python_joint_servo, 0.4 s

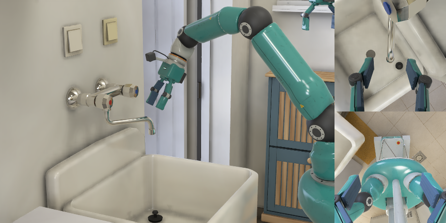R joints -51 32 50 -14 114 47, 366 15 1242, 0 0 -100, 0 -100 0, 96. L joints 23 20 82 -51 69 93, 439 551 1029, -8 50 -86, 99 17 0, 56. Torso joints 502. Camera -1189 1055 1456, 92 -30 -26, -32 -95 -1
right.servo_j([-0.883, 0.558, 0.864, -0.252, 1.991, 0.812])
right.gripper.move(0.096)
left.servo_j([0.406, 0.356, 1.437, -0.898, 1.204, 1.631])
left.gripper.move(0.056)
torso.move(0.502)

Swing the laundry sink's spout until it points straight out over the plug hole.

right.servo_j([-0.884, 0.560, 0.862, -0.252, 1.992, 0.812])
left.servo_j([0.416, 0.362, 1.452, -0.910, 1.182, 1.640])
